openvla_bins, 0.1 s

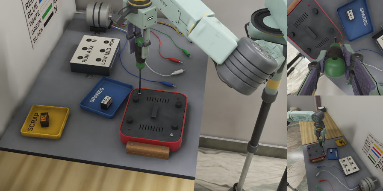R -10 -133 1115, 0 73 68, -64 -53 56, 31. Base. Camera 886, 0 -73 -68

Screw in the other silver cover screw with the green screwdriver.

128 128 128 128 98 100 2 128 128 128
